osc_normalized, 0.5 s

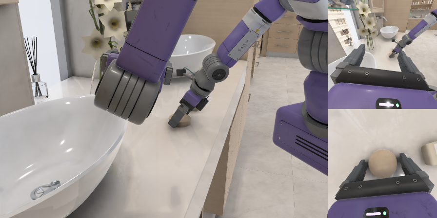R 531 222 20, 41 32 -85, 62 -79 0, 94. L 234 480 310, 90 -44 -7, -45 -87 -21, 94. Camera -338 708 465, 83 -41 -38, -44 -90 0

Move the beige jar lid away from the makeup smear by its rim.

[0.000, 0.000, -0.002, 0.000, 0.000, 0.000, -0.38, 0.000, 0.000, 0.000, 0.000, 0.000, 0.000, -1.00]
